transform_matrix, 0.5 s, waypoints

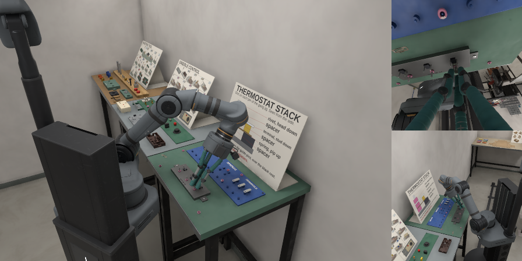R 209 -206 43, -48 31 -82, -12 -95 -28, 12. Base. Camera -506 -617 713, 76 43 -48, 49 -87 -1
matrix: 0.870 -0.121 -0.478 0.209 0.036 -0.951 0.307 -0.206 -0.492 -0.284 -0.823 0.043; gripper: 0.012
base: 0.000 0.000 0.000

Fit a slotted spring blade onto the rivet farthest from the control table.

matrix: 0.921 -0.093 -0.379 0.208 0.003 -0.969 0.245 -0.206 -0.390 -0.227 -0.892 0.039; gripper: 0.000
